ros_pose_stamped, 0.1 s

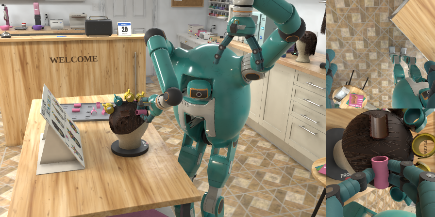R 398 -121 210, -26 -82 -52, -36 -42 84, 16, tips 0 -16 143, 12 17 146, -12 17 146. L 468 315 496, 0 0 -100, 0 -100 0, 126, tips 0 75 145, 12 -74 147, -12 -74 147. Base. Camera 1509 699 722, -79 -51 -34, -55 84 2
right_pose: {position: {x: 0.3984, y: -0.1209, z: 0.2100}, orientation: {x: 0.841, y: -0.225, z: -0.023, w: 0.491}}
right_gripper: {position: 0.0162}
right_thumb: {thumb_x: 0.0000, thumb_y: -0.0164, thumb_z: 0.1432}
right_index: {index_x: 0.0115, index_y: 0.0167, index_z: 0.1464}
right_middle: {middle_x: -0.0115, middle_y: 0.0171, middle_z: 0.1463}
left_pose: {position: {x: 0.4677, y: 0.3151, z: 0.4957}, orientation: {x: -1.000, y: -0.001, z: 0.001, w: 0.001}}
left_gripper: {position: 0.1261}
left_thumb: {thumb_x: 0.0000, thumb_y: 0.0751, thumb_z: 0.1455}
left_index: {index_x: 0.0115, index_y: -0.0741, index_z: 0.1465}
left_middle: {middle_x: -0.0115, middle_y: -0.0741, middle_z: 0.1465}
base: {forward: 0.0000, left: 0.0000, turn_left: 0.000}

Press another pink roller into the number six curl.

right_pose: {position: {x: 0.4003, y: -0.1162, z: 0.2130}, orientation: {x: 0.842, y: -0.225, z: -0.022, w: 0.491}}
right_gripper: {position: 0.0012}
right_thumb: {thumb_x: 0.0000, thumb_y: 0.0113, thumb_z: 0.1288}
right_index: {index_x: 0.0115, index_y: -0.0082, index_z: 0.1352}
right_middle: {middle_x: -0.0115, middle_y: -0.0085, middle_z: 0.1350}
left_pose: {position: {x: 0.4677, y: 0.3146, z: 0.4964}, orientation: {x: -1.000, y: -0.001, z: 0.000, w: 0.001}}
